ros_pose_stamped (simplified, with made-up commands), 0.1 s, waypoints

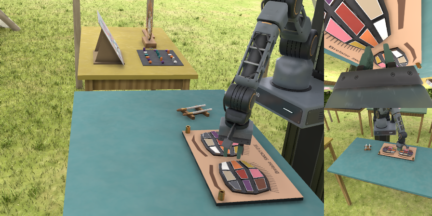R 483 211 857, -8 -10 -99, 76 -64 0, 28. Base. Camera 1180 1017 1441, -44 -80 -40, -89 46 5
pose: {position: {x: 0.4833, y: 0.2114, z: 0.8574}, orientation: {x: 0.905, y: 0.421, z: -0.059, w: 0.029}}
gripper: {position: 0.0285}
base: {forward: 0.0000, left: 0.0000, turn_left: 0.000}

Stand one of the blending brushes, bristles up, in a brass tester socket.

pose: {position: {x: 0.4596, y: 0.1223, z: 0.8574}, orientation: {x: 0.938, y: 0.325, z: -0.112, w: 0.039}}
base: {forward: -0.0002, left: 0.0000, turn_left: 0.000}
